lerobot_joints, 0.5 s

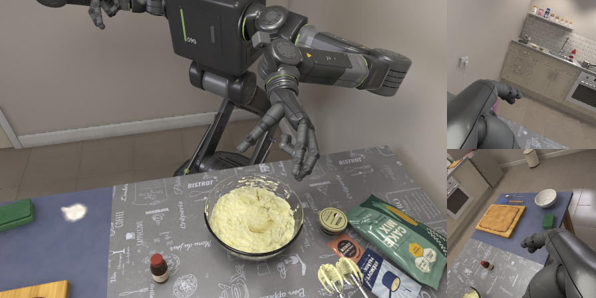R joints 106 42 -44 140 -96 99 -28, 332 -58 451, 28 82 -50, 85 -45 -27, 96, tips 15 -12 123, 23 106 124, 6 106 125, -10 40 66, -21 39 60. L joints 66 84 -45 125 28 -81 133, 509 465 370, 87 -5 -50, -15 -97 -17, 96, tips 15 12 123, 23 -106 124, 6 -106 125, -10 -40 66, -21 -39 60. Torso joints 248. Camera 888 627 780, -60 -41 -69, -56 83 -1
{"right_j1.pos": 106.3, "right_j2.pos": 42.2, "right_j3.pos": -43.9, "right_j4.pos": 140.3, "right_j5.pos": -96.3, "right_j6.pos": 99.1, "right_j7.pos": -27.9, "right_grip.pos": 100, "right_thumb_x.pos": 15.1, "right_thumb_y.pos": -12.3, "right_thumb_z.pos": 123.0, "right_index_x.pos": 23.2, "right_index_y.pos": 105.5, "right_index_z.pos": 124.3, "right_middle_x.pos": 5.9, "right_middle_y.pos": 106.3, "right_middle_z.pos": 125.3, "right_ring_x.pos": -10.2, "right_ring_y.pos": 40.1, "right_ring_z.pos": 66.2, "right_little_x.pos": -21.3, "right_little_y.pos": 38.6, "right_little_z.pos": 60.3, "left_j1.pos": 66.2, "left_j2.pos": 84.0, "left_j3.pos": -44.9, "left_j4.pos": 124.5, "left_j5.pos": 27.8, "left_j6.pos": -81.0, "left_j7.pos": 133.5, "left_grip.pos": 100, "left_thumb_x.pos": 15.1, "left_thumb_y.pos": 12.3, "left_thumb_z.pos": 123.0, "left_index_x.pos": 23.3, "left_index_y.pos": -105.5, "left_index_z.pos": 124.3, "left_middle_x.pos": 5.9, "left_middle_y.pos": -106.2, "left_middle_z.pos": 125.3, "left_ring_x.pos": -9.7, "left_ring_y.pos": -40.1, "left_ring_z.pos": 66.0, "left_little_x.pos": -21.2, "left_little_y.pos": -38.6, "left_little_z.pos": 60.2, "t1.pos": 247.8}

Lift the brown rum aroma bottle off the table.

{"right_j1.pos": 106.1, "right_j2.pos": 42.2, "right_j3.pos": -43.9, "right_j4.pos": 140.4, "right_j5.pos": -96.3, "right_j6.pos": 99.0, "right_j7.pos": -27.9, "right_grip.pos": 100, "right_thumb_x.pos": 14.9, "right_thumb_y.pos": -12.0, "right_thumb_z.pos": 123.1, "right_index_x.pos": 22.6, "right_index_y.pos": 105.6, "right_index_z.pos": 124.2, "right_middle_x.pos": 5.4, "right_middle_y.pos": 106.3, "right_middle_z.pos": 125.3, "right_ring_x.pos": -10.5, "right_ring_y.pos": 40.0, "right_ring_z.pos": 67.0, "right_little_x.pos": -21.0, "right_little_y.pos": 38.6, "right_little_z.pos": 60.1, "left_j1.pos": 55.7, "left_j2.pos": 59.4, "left_j3.pos": -43.2, "left_j4.pos": 114.3, "left_j5.pos": 7.0, "left_j6.pos": -88.5, "left_j7.pos": 134.3, "left_grip.pos": 100, "left_thumb_x.pos": 15.0, "left_thumb_y.pos": 11.9, "left_thumb_z.pos": 123.1, "left_index_x.pos": 22.6, "left_index_y.pos": -105.6, "left_index_z.pos": 124.3, "left_middle_x.pos": 5.5, "left_middle_y.pos": -106.2, "left_middle_z.pos": 125.3, "left_ring_x.pos": -9.5, "left_ring_y.pos": -40.2, "left_ring_z.pos": 66.5, "left_little_x.pos": -20.9, "left_little_y.pos": -38.6, "left_little_z.pos": 60.1, "t1.pos": 248.4}
